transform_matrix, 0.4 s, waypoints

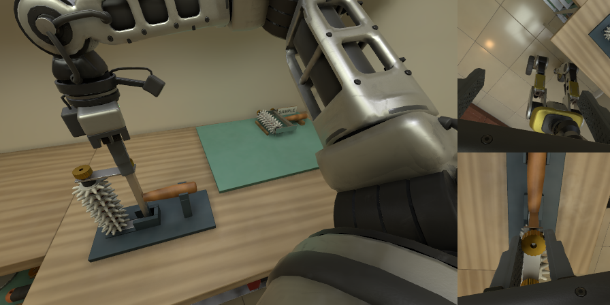R 418 -112 1055, 0 0 -100, -98 22 0, 26. L 365 233 1301, 0 0 -100, 0 -100 0, 110. Base. Head -46 37. Camera 101 -62 1271, 56 -57 -60, -72 -70 0
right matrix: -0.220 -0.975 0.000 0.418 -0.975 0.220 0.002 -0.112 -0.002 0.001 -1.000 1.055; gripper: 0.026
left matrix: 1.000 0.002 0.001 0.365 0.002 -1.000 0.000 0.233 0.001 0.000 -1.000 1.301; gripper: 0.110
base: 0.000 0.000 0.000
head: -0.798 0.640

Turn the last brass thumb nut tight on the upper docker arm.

right matrix: -0.220 -0.975 0.000 0.418 -0.975 0.220 0.002 -0.113 -0.002 0.001 -1.000 1.055; gripper: 0.041
